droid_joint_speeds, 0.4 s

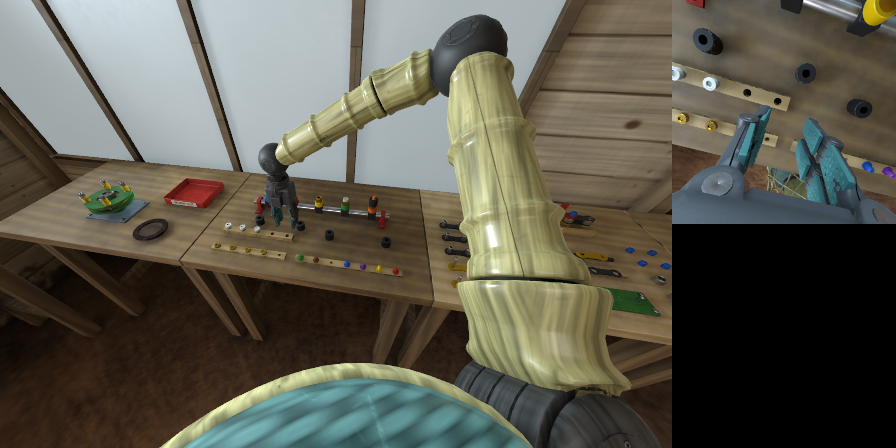R joints 122 25 43 101 117 57 88, 753 -102 117, 0 0 -100, -54 -84 0, 44. Torso joints 662. Head -22 43. Camera 127 -32 666, 67 -28 -69, -38 -93 0

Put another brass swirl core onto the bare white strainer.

[-0.14, -0.31, 0.05, -0.03, -0.03, -0.15, 0.29, 0.61, 0.000, 0.00, 0.00]
